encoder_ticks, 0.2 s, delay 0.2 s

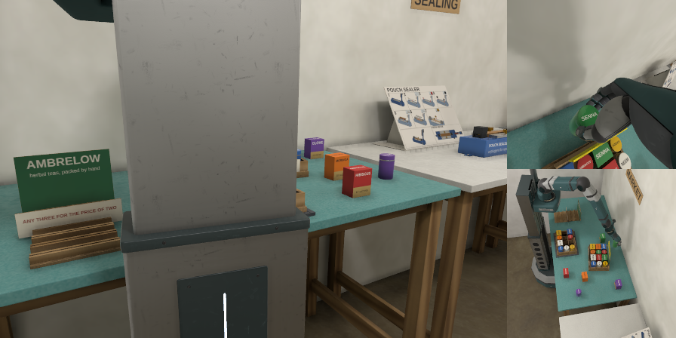R joints 24 60 90 -4 29, 650 -233 238, 12 26 -96, 68 -72 -11, 41, tips 15 18 124, 21 74 125, 4 75 126. Torso joints 917. Base. Camera -623 97 322, 93 -28 -25, -29 -96 0
2323,2736,3068,2005,2373,41,15,18,124,21,74,125,4,75,126,917,0,0,2048

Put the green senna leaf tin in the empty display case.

2399,2592,3269,1955,2371,26,16,26,123,21,69,125,4,73,125,917,0,0,2048
